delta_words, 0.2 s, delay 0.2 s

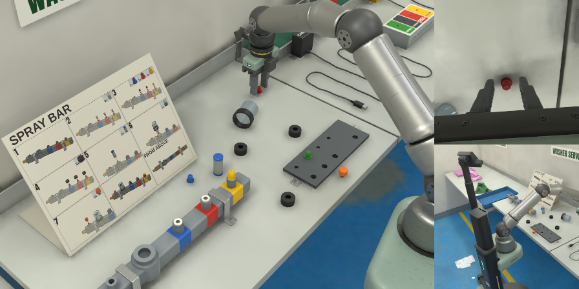R 126 1026 1408, 0 100 0, 66 0 75, 39. Base. Camera 1047, 0 67 75, 100 0 0

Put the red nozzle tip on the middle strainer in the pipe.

R right 0 close 29 B500500500
